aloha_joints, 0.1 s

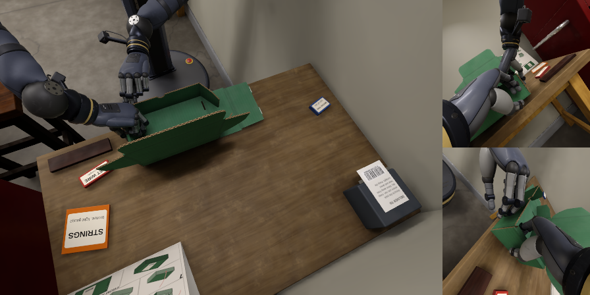R joints 61 40 -87 56 124 -50 -103, 600 -255 45, 22 1 -97, -2 100 0, 15, tips 13 30 125, 23 61 125, 6 59 123, -10 43 53, -23 42 50. L joints 31 -6 -84 62 -58 -45 100, 511 -221 53, 59 -31 -74, -66 35 -67, 21, tips 15 -29 124, 23 -64 126, 6 -65 125, -10 -41 66, -21 -39 59. Torso joints 803. Base. Camera 957 -207 631, -32 23 -92, 48 87 5
[0.546, -0.109, -1.461, 1.088, -1.011, -0.781, 1.753, 0.22, 0.015, -0.029, 0.124, 0.023, -0.064, 0.126, 0.006, -0.065, 0.125, -0.010, -0.041, 0.066, -0.021, -0.039, 0.059, 1.060, 0.704, -1.518, 0.975, 2.158, -0.871, -1.795, 0.16, 0.013, 0.030, 0.125, 0.023, 0.061, 0.125, 0.006, 0.059, 0.123, -0.010, 0.043, 0.053, -0.023, 0.042, 0.050, 0.803, 0.000, 0.000, 0.000]

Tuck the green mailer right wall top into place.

[0.546, -0.109, -1.461, 1.087, -1.012, -0.781, 1.754, 0.22, 0.015, -0.029, 0.124, 0.023, -0.064, 0.126, 0.006, -0.065, 0.126, -0.010, -0.041, 0.066, -0.021, -0.039, 0.060, 1.057, 0.708, -1.516, 0.981, 2.159, -0.869, -1.795, 0.00, 0.011, 0.039, 0.123, 0.023, 0.057, 0.124, 0.007, 0.059, 0.123, -0.010, 0.043, 0.052, -0.022, 0.042, 0.051, 0.803, 0.000, 0.000, 0.000]
